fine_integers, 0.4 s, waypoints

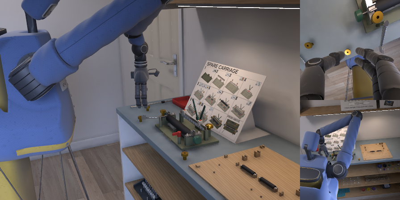R 503 66 104, 0 1 -100, -26 -97 -1, 27, tips 0 -26 176, 15 24 178, -15 24 178. Base. Camera 322 -1454 597, 13 94 -30, 99 -15 -5
50292,6628,10403,-31030,4042,-19,2710,0,-2555,17644,1517,2410,17792,-1517,2399,17772,0,0,0

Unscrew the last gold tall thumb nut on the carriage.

51540,5341,11251,-26834,16175,50,2694,0,-2548,17637,1517,2405,17787,-1517,2396,17775,7,76,-8
